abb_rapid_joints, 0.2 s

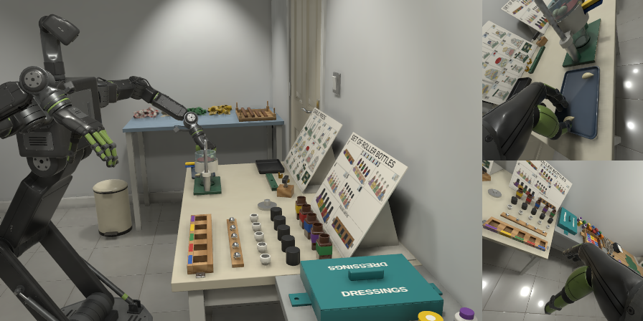R joints 121 99 -93 122 -94 82 -157, 364 -425 313, -1 0 -100, 100 0 -1, 96, tips 15 -12 123, 21 106 124, 4 106 125, -13 107 122, -28 104 102. L joints 82 88 -114 87 132 -33 -66, 393 490 26, 0 1 -100, -82 58 1, 25, tips 15 -27 124, 24 -67 125, 6 -67 125, -10 -40 66, -21 -39 59. Torso joints 435. Base. Camera 924 -1377 597, -18 94 -28, 98 18 -3
T_ROB_R: MoveAbsJ [121.3,98.8,-93.2,121.7,-93.7,82.3,-156.8], vmax, fine, tool0;
T_ROB_R: g_MoveTo 96.0;
T_ROB_R: Set_thumb [15.0,-12.0,123.1];
T_ROB_R: Set_index [21.1,105.7,124.2];
T_ROB_R: Set_middle [4.0,106.3,125.3];
T_ROB_R: Set_ring [-12.5,106.7,121.6];
T_ROB_R: Set_little [-28.1,104.4,102.2];
T_ROB_L: MoveAbsJ [81.7,87.6,-114.4,86.9,131.7,-32.8,-65.9], vmax, fine, tool0;
T_ROB_L: g_MoveTo 25.1;
T_ROB_L: Set_thumb [14.7,-26.7,124.3];
T_ROB_L: Set_index [23.9,-66.8,125.4];
T_ROB_L: Set_middle [6.4,-66.9,125.4];
T_ROB_L: Set_ring [-9.7,-40.2,65.8];
T_ROB_L: Set_little [-21.3,-38.8,59.3];
Set_torso [434.8];
Set_base [0.0,0.0,0.0];

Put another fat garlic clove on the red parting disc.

T_ROB_R: Set_thumb [14.9,-12.0,123.1];
T_ROB_L: MoveAbsJ [81.1,87.4,-114.6,86.4,132.9,-32.3,-67.2], vmax, fine, tool0;
T_ROB_L: Set_thumb [14.9,-26.7,124.3];
T_ROB_L: Set_index [23.9,-66.9,125.4];
T_ROB_L: Set_middle [6.3,-67.0,125.3];
T_ROB_L: Set_ring [-9.7,-40.1,64.9];
T_ROB_L: Set_little [-21.1,-38.7,58.7];
Set_base [0.1,0.1,0.0];
